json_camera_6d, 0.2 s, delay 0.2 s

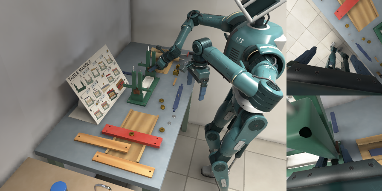R 56 -179 1660, -67 42 61, 33 -58 75, 38. L 229 -26 1102, -1 80 60, -27 -58 76, 110. Base. Camera 952, 0 -80 -61
{"right": {"position": [0.056, -0.179, 1.660], "rotation": [-0.672, -0.698, -0.247, 0.325, -0.577, 0.749], "gripper": 0.038}, "left": {"position": [0.229, -0.026, 1.102], "rotation": [-0.962, 0.160, -0.222, -0.273, -0.583, 0.765], "gripper": 0.110}, "base": [0.000, 0.000, 0.000]}

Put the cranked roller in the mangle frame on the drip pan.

{"right": {"position": [0.065, -0.189, 1.650], "rotation": [-0.665, -0.704, -0.249, 0.327, -0.574, 0.750], "gripper": 0.038}, "left": {"position": [0.229, -0.026, 1.102], "rotation": [-0.962, 0.160, -0.222, -0.274, -0.583, 0.765], "gripper": 0.110}, "base": [0.000, 0.000, 0.000]}
